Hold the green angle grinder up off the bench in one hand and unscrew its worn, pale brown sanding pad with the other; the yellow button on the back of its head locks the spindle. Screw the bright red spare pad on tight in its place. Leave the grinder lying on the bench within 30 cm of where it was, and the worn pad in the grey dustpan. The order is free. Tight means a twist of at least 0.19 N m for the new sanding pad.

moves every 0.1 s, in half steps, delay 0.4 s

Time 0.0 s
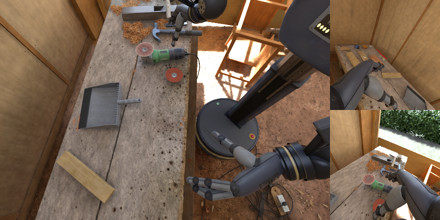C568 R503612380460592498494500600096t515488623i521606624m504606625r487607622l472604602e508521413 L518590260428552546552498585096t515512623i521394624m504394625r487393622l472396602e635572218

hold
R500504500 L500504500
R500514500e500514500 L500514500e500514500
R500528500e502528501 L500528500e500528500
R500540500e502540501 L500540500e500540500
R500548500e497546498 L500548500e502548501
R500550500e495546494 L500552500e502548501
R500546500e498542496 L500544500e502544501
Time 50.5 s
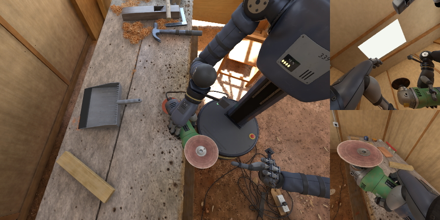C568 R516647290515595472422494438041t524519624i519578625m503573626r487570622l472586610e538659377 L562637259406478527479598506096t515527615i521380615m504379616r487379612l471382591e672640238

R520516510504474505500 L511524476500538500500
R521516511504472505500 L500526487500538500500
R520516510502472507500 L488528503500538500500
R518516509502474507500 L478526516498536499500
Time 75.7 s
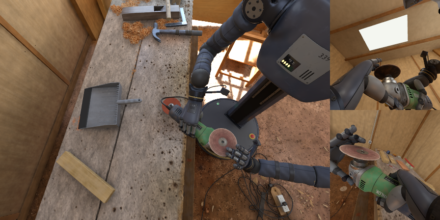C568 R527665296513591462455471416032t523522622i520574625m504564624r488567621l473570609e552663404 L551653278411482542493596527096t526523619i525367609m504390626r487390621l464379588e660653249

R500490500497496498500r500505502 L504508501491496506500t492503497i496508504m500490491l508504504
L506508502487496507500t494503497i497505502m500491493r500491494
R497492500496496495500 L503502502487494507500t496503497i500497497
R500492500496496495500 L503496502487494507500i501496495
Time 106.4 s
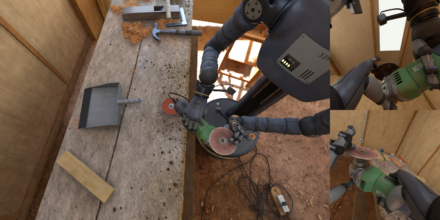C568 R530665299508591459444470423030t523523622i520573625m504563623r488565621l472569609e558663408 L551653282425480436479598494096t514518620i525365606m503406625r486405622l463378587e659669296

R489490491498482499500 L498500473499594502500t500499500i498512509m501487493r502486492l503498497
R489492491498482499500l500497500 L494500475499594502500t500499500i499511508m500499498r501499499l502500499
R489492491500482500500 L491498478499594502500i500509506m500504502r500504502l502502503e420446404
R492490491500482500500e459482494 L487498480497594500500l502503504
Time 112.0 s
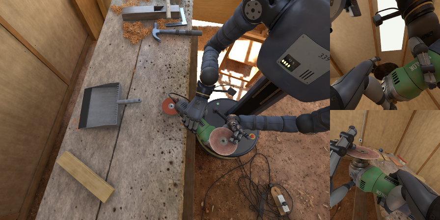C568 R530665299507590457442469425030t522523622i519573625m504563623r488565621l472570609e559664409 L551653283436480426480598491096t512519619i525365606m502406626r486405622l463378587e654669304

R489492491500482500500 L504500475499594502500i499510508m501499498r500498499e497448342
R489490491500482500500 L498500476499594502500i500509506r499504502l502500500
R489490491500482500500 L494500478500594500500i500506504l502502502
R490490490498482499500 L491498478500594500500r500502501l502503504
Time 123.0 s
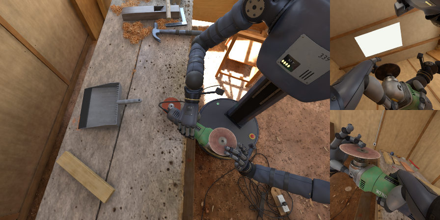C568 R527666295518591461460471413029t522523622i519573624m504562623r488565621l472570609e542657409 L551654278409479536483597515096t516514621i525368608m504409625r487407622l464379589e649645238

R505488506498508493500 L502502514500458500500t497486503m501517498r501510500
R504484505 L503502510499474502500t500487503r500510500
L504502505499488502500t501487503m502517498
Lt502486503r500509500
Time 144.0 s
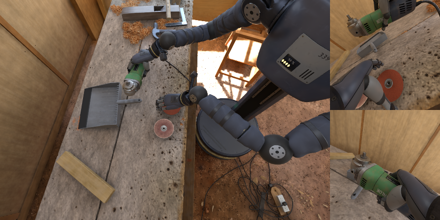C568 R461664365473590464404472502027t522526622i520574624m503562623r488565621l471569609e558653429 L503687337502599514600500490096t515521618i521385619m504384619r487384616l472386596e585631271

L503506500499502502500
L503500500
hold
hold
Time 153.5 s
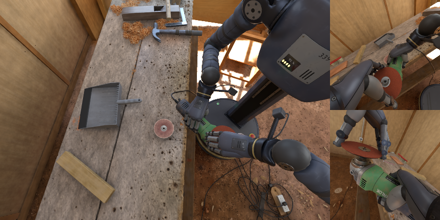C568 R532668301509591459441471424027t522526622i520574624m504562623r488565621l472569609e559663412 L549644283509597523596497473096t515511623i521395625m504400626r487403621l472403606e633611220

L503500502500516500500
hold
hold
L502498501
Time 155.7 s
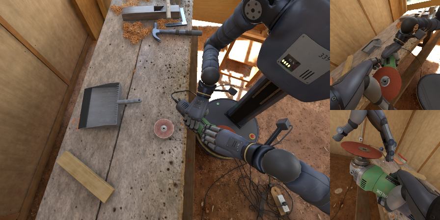C568 R532667301509591459441472425028t521525622i519574624m504563623r488566621l472570609e559663411 L549644283515597520586497450096t514525615i521376613m503381618r487381614l472386595e630611221

hold
hold
Rr500499499l500499500 L504486501
L507468498
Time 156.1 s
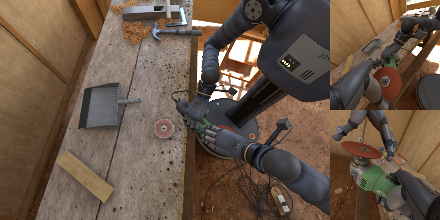C568 R532667301509591459441472424029t521525622i519574624m504563623r488566621l472570609e559663411 L549644283515597520586497450096t515525616i521381616m504381617r487380613l472386595e630611221

L513450487501500508500
Ri501479495r500497500 L521442473507498518500
R500488500 L530456455511494529500
R498486496499498502500 L538484441514492538500
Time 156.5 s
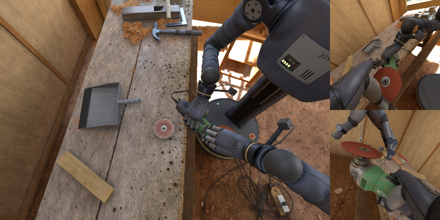C568 R532667301509591459441472424029t521525622i519574624m504563623r488566621l472570609e559663411 L550641282515597520586497450096t515525616i521381616m504381617r487380613l472386595e630609220

R496484495r500504501 L540502438516492542500
R496484495 L536506440515492539500
R494484495498498499500 L530506450513492533500
R494486495498496499500r500500499l501498500 L524504463509494524500
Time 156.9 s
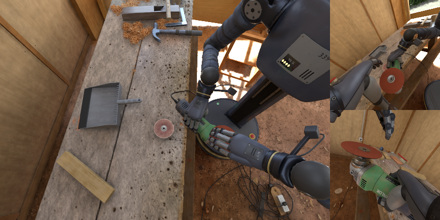C568 R532667300509591459441471424029t521525622i520574624m504563623r488563621l472570609e558663411 L554632274494596527587518454096t515525616i521381616m504381617r487380613l472386595e648609218

R496488499r500497499 L513502480506496515500
L503502492502498507500
Rr500496499
Rr500500501
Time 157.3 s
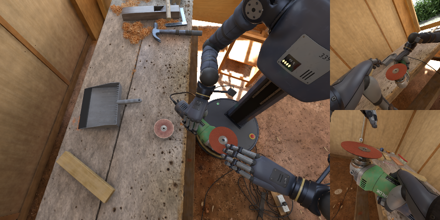C568 R531666299509590458442471424029t521525622i520574624m504563623r488567622l472570609e557663409 L559633263471589535582542461096t515525616i521381616m504381617r487380613l472386595e667611220

L503498502
Rt500532488m500497498r500504501 L500500503
L491502498499496504500
L476508492500490513500
Rr500498499 L464516488500486520500e492518504
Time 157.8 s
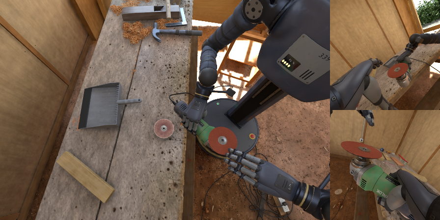C568 R530666298510590458442471424029t521525622i520574624m504563623r488565621l472570609e556663409 L559633261466587536580547463096t515525616i521381616m504381617r487380613l472386595e672612222

L454520485499480524500
Rr500496499 L447524480500476530500
R500488503 L450526477499474534500
Rr500501500 L454528475495470536500
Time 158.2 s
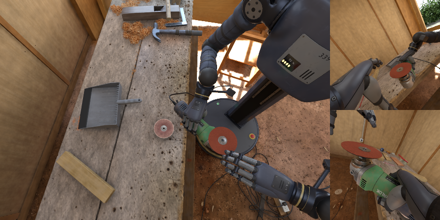C568 R530666298510590458442471424028t521525622i520574624m503563623r488567621l472570609e556663409 L554635260457584534578553468096t515525616i521381616m504381617r487380613l472386595e671614222

Rr500503501 L461526475494468538500
L471526478495468536500
Rr500499500 L485524481494470534500
L493520482494472531500e498538526
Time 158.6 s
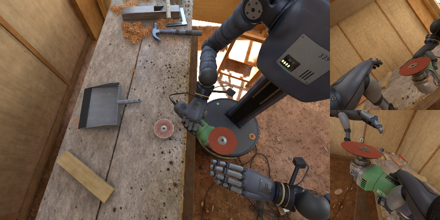C568 R530666298510590458442471424028t521525622i520574624m503563623r488564620l472570609e556663409 L542640254433571522568571482096t515525616i521381616m504381617r487380613l472386595e668623225

L501516488494474528500e497532523
Rr500502500 L505514494493480522500
L505510496496486515500
L504504498498490509500
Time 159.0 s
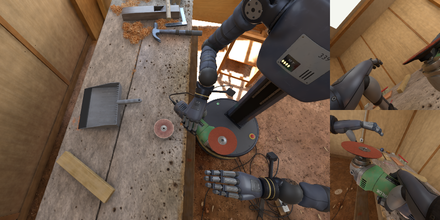C568 R530666298510590458442471424029t521525622i520574624m503563623r488565621l472570609e556663409 L536645249414551502551586492096t515525616i521381616m504381617r487380613l472386595e668633231

Rr500497500l500499500
hold
hold
Rr500504501
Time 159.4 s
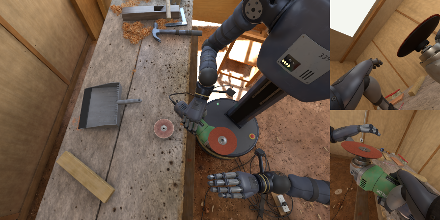C568 R530666298510590458442471424029t521525622i520574624m503563623r488567621l472570609e556663409 L537647247409540490541591495096t515525616i521381616m504381617r487380613l472386595e668638235

L504500501499498504500
L507504500497492510500
Rr500499499 L514510501495484516500
Rr500497499 L523512503495478524500
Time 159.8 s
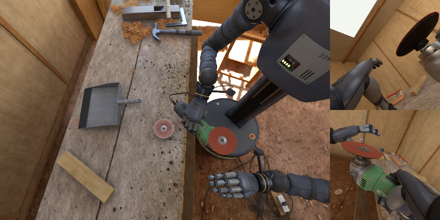C568 R530666298510590458442471424028t521525622i520574624m503563623r488564621l472570609e556663409 L537647247409540490541591495096t515525616i521381616m504381617r487380613l472386595e668638235

L531512506493474525500
L528510509494478521500
L519506505497486513500
L509502502
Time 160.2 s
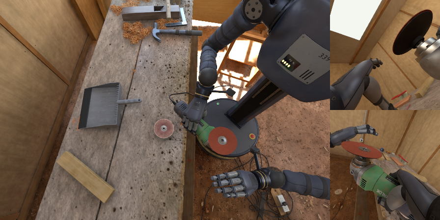C568 R530666298510590458442471424028t521525622i520574624m503563623r488566621l472570609e556663409 L539649246407529479530595496096t515525616i521381616m504381617r487380613l472386595e668643239

Rr500501500 L503500502499500502500
hold
hold
hold
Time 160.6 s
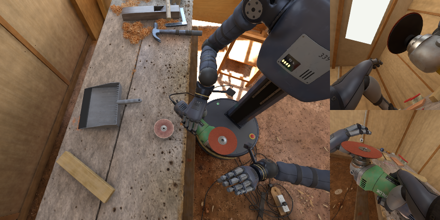C568 R530666298510590458442471424028t521525622i520574624m503563623r488565621l472570609e556663409 L543650247407518468520598497096t515525616i521381616m504381617r487380613l472386595e669647244

Rr500498500 L506498502500496503500
L518502506498490509500e500506507
L533506513497484518500e502514517
Rr500503501 L547508518495480524500e504522531
L556510525495476526500e506526538
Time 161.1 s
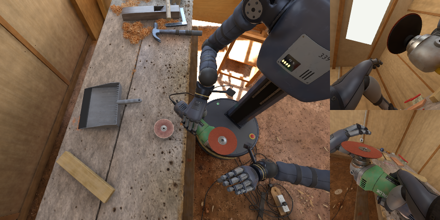C568 R530666298510590458442471424028t521525622i520574624m503563623r488566621l472570609e556663409 L543650247407518468520598496096t515525616i521381616m504381617r487380613l472386595e669647245

L559508528495476526500e505526539
L556506525495478524500e504522534
Rm501497498r500499499 L543504520497484518500e503514525
L521502511
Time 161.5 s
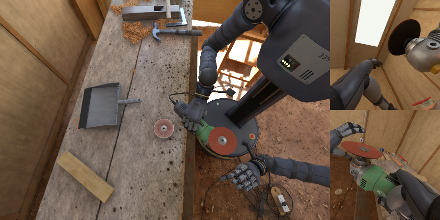C568 R530666298510590458442471424028t521525622i520574624m503563623r488565621l472570609e556663409 L551651249410504456507600496096t515525616i521381616m504381617r487380613l472386595e671651250

L508500503500498503500
Rr500498500
hold
hold
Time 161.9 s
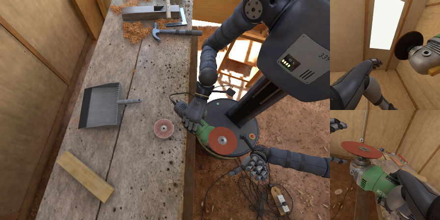C568 R530666298510590458442471424028t521525622i520574624m504563623r488566621l472570609e556662409 L562652254418490444492599493096t515525616i521381616m504381617r487380613l472386595e672654255

Rr500502500 L505498504499498502500
Rr500504501 L518500509500494507500
L538504519499488514500e503508515
Rr500498500 L553504526498484519500e502510517
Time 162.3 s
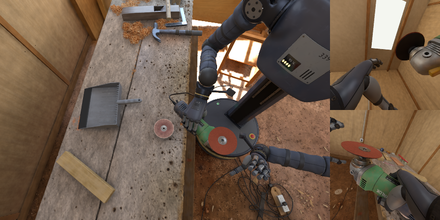C568 R530666298510590458442471424029t521525622i520574624m504563623r488564621l472570609e556662409 L562652253418490444492599494096t515525616i521381616m504381617r487380613l472386595e672655256

L549504525499486517500e503508515
L529502515500492510500
Rr500503500 L511500506
hold
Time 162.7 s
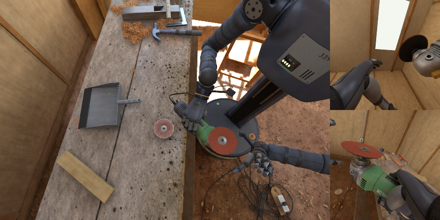C568 R530666298510590458442471424029t521525622i520574624m504563623r488567622l472570609e556662409 L569652256424482438484598492096t515525616i521381616m504381617r487380613l472386595e672656258

hold
Rt502544478i500471491m500493496r500494498l501498500
Rt503547475i500469490m500492496
Ri501468490r500493498
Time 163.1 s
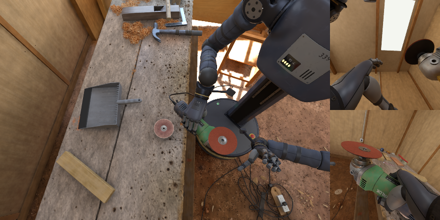C568 R530666298510590458442471424029t521525622i520574624m504563623r488567621l472570609e556662409 L573653258427479435480598491096t515525616i521381616m504381617r487380613l472386595e673657260

Rm501492496r500502501
Rr500506502
hold
Rt501547475r500502501
